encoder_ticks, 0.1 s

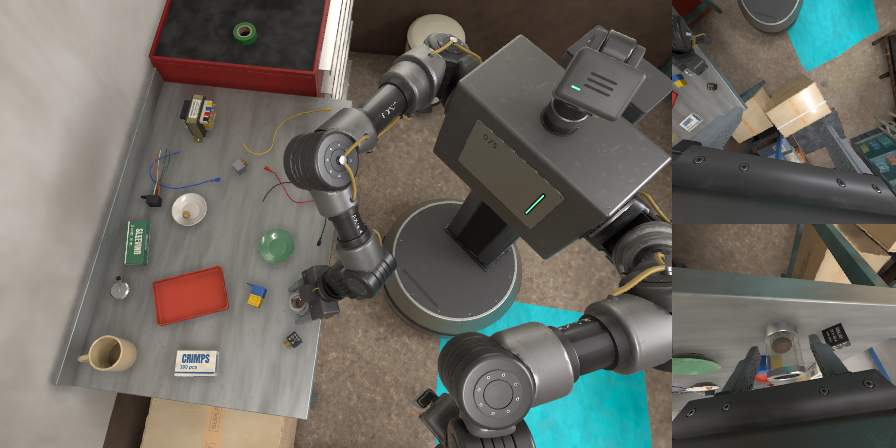R joints 109 -5 -132 99 -68 -18 -141, 599 -116 28, 55 -27 -79, 44 90 0, 68. L joints 145 5 -147 64 -84 68 123, 562 244 390, 0 0 -100, 0 100 0, 110. Torso joints 710. Base. Camera 641 106 1135, -20 -27 -94, -77 64 -2
3288,1992,544,3178,1274,1846,448,68,3695,2107,377,2776,1095,2818,3442,110,710,0,0,2048

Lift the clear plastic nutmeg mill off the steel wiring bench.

3290,1992,545,3181,1273,1846,450,28,3695,2107,377,2776,1095,2818,3442,110,710,0,0,2048
